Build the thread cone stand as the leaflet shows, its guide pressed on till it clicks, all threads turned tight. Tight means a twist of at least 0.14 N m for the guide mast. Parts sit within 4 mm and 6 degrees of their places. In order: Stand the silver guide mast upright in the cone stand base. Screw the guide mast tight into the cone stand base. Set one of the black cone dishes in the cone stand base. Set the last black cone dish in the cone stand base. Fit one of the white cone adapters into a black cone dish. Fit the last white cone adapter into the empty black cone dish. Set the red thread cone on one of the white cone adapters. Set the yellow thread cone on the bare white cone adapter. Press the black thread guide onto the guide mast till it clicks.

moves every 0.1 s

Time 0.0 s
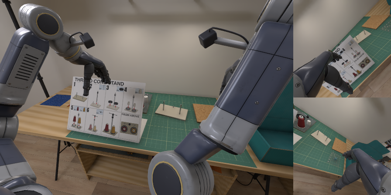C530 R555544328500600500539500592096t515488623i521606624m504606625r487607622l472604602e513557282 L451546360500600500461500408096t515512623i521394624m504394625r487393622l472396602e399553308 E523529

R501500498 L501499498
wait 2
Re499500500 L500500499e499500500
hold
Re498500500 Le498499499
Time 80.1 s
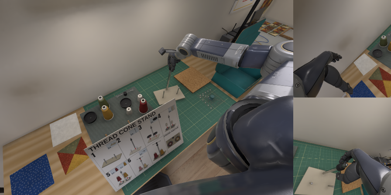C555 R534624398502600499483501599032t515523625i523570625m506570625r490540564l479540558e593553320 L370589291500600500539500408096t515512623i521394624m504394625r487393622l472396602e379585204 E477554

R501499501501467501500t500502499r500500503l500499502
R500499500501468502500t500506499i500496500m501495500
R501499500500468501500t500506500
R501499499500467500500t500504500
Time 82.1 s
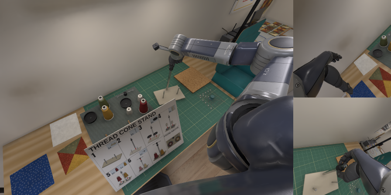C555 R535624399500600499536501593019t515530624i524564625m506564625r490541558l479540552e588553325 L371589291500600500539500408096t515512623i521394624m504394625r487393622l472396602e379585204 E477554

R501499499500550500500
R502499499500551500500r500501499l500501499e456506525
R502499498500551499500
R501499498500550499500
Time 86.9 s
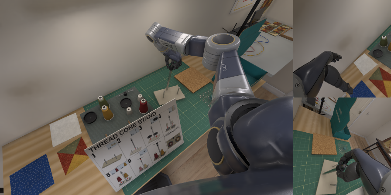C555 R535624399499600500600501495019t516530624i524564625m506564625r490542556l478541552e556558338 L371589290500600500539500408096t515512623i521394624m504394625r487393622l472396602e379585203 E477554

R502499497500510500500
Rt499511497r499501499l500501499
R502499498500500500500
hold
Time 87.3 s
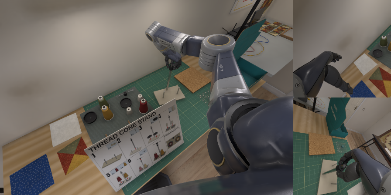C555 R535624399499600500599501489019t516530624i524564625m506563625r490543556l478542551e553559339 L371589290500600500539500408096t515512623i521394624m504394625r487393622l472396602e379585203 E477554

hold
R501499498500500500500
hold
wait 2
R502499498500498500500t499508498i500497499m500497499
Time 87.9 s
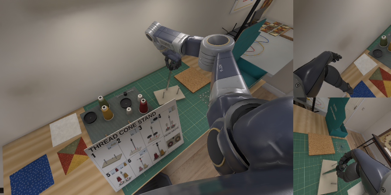C555 R535624399500600500599500489019t516530624i524564625m506564625r490543556l478542551e553559339 L371589290500600500539500408096t515512623i521394624m504394625r487393622l472396602e379585203 E477554

R502499498500496500500t500502500i500499500m500499500
R502499498500487500500t500499500i500501500m500501500
R502499498500477500500t500498500i500503500m500503500
R502499499500464500500t499497500i500504500m500504500e531490493
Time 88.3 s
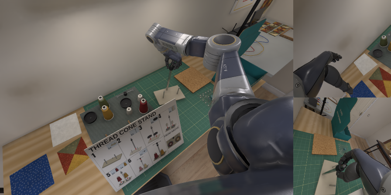C555 R535624399500600500600500507022t516527625i524565625m506565625r490543556l478542551e558558338 L371589290500600500539500408096t515512623i521394624m504394625r487393622l472396602e379585204 E477554

R501499499500454500500t499495500i500505500m500506500r500500501l500500501
R501500499500450501500r500498504l500498504e543488484
R501500499500450501500r501497505l500499503
R500500499500450500500t500499500r500498506l501499504e542492477
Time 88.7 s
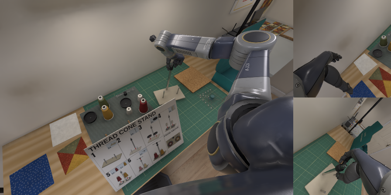C555 R535623399500600499576501565031t515523625i524570625m507570625r490542558l478541553e576553332 L371589290500600500539500408096t515512623i521394624m504394625r487393622l472396602e379584204 E477554

R500499499500449500500
R500499499500449501500l501498504e536498474
R500499499500452501500r500500502e528495477
R501499499501461501500r500500502l501499503e518497484
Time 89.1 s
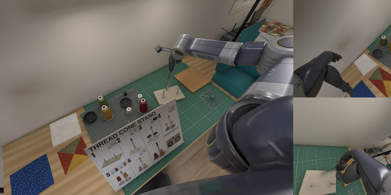C555 R535624399501600499501501600032t515523625i524570625m506570625r490540563l479539557e591551322 L370589291500600500539500408096t515512623i521394624m504394625r487393622l472396602e379585204 E477554

R501499500501472501500r500500502
R500499500500485501500r500500502
R500499500500495501500l500500501
hold
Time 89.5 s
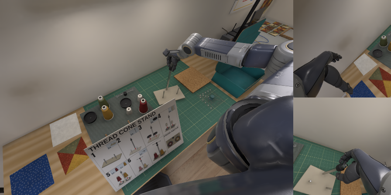C555 R535624399501600499474501597032t515523625i524570625m506570625r490540566l479539559e594552319 L370589291500600500539500408096t515512623i521394624m504394625r487393622l472396602e379585204 E477554

hold
R500498499t500506500i500495500m500495500
R500497499t500507500
Ri500495500m500495500
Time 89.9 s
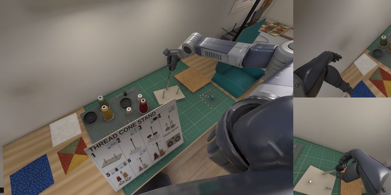C555 R535623399500600500474501597023t515528625i524566626m506566626r490540566l479539560e595551319 L371589291500600500539500408096t515512623i521394624m504394625r487393622l472396602e379585204 E477554

Rt500506500i500494500m500494500
R501499498t500505500i500497500m500494500
R501499498t500506498i499497499m500497499
Rt501516494i498492497m499493496r500500498l500500498
Rt502526490i498487496m499488494r500500497l501500497
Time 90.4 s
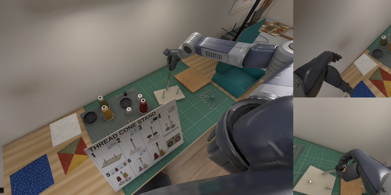C555 R535623399500600499475501597019t515530625i524565626m506564626r490540566l479539559e595551318 L371589291500600500539500408096t515512623i521394624m504394625r487393622l472396602e379585204 E477554

Rt503528489i498485495m499487494
Ri498485495m500486494r500500497l501501497
R501498499500503500500r500500497
R500498499500509500500i497485495l500500498e494493505
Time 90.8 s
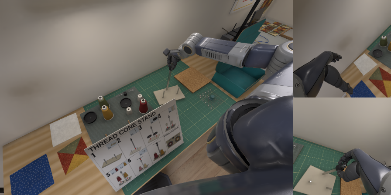C555 R535623399500600499476501597017t515532624i525564625m507564625r490540562l479540555e595551318 L371589291500600500539500408096t515512623i521394624m504394625r487393622l472396602e379585204 E477554

R500498499500514500500r500500497l500500498
R500498499500515500500
R501499499501515500500r500501497l500501498
R501499499501515500500
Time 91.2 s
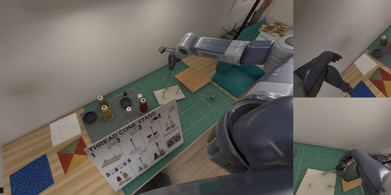C555 R535623399500600500498500600017t515532624i524564625m507564625r490540559l479540553e592549321 L371589291500600500539500408096t515512623i521394624m504394625r487393622l472396602e379584204 E477554

R501498499500515500500
R501499499499515500500r500501498l500501498e489496509
R501499499500515499500
R501498499500515499500
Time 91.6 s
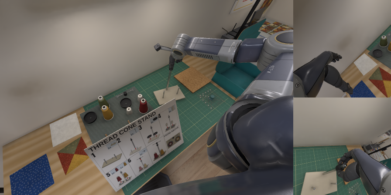C555 R535623399500600499518501598017t515532624i524564625m507564625r490541557l478541552e588548324 L371589291500600500539500408096t515512623i521394624m504394625r487393622l472396602e379585204 E477554

R501498499500512500500r500502499
hold
hold
hold
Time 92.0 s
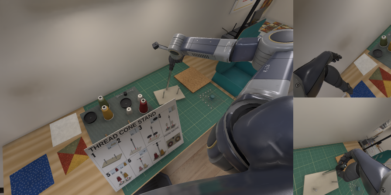C555 R535623399500600500531500595017t515531624i524564625m507564625r490543556l478541551e586549325 L371589291500600500539500408096t515512623i521394624m504394625r487393622l472396602e379585204 E477554

R501499499500507500500
R501499499500513500500
R501499499500515500500
R501499499500515500500e486499509
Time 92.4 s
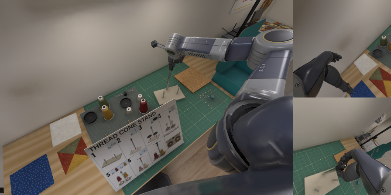C555 R535623399500600500545501589017t515531624i524563625m507564625r490543556l478541551e583549328 L371589291500600500539500408096t515512623i521394624m504394625r487393622l472396602e379585204 E477554

R501499498500515500500
R501499498500515499500
R501499499500515500500
R502499499500515500500
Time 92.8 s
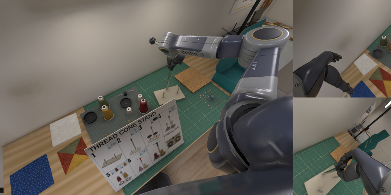C555 R535623399500600500565500576017t515531624i524563625m507564625r490543556l478541551e578550331 L371589291500600500539500408096t515512623i521394624m504394625r487393622l472396602e379585204 E477554

R502498498500515500500
R502499498500514500500
R502499499500508500500
hold
